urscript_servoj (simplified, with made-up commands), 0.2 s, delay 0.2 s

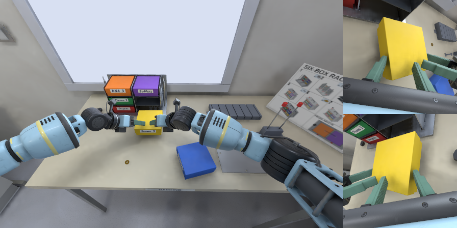R joints 78 14 -76 79 47 -44 56, 601 65 95, 49 55 -67, 32 -83 -45, 56. L joints 77 46 -76 91 77 -34 27, 600 161 96, 48 -57 -66, -35 -82 45, 56. Torso joints 470. Base. Head 0 44. Camera 154 0 593, 72 0 -70, 0 -100 0
right: servoj([1.3607, 0.2523, -1.3225, 1.3872, 0.8118, -0.7654, 0.9846])
right: rq_move(124)
left: servoj([1.3526, 0.7995, -1.3237, 1.5854, 1.3430, -0.5910, 0.4640])
left: rq_move(124)
set_torso([0.470])
set_base([0.000, 0.000, 0.0000])
set_head([-0.0013, 0.7684])

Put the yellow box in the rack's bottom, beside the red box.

right: servoj([1.3586, 0.2456, -1.3200, 1.3847, 0.8271, -0.7397, 0.9694])
right: rq_move(128)
left: servoj([1.3498, 0.7886, -1.3210, 1.5830, 1.3750, -0.5832, 0.4335])
left: rq_move(128)
set_base([0.007, 0.005, 0.0000])
set_head([-0.0035, 0.7679])
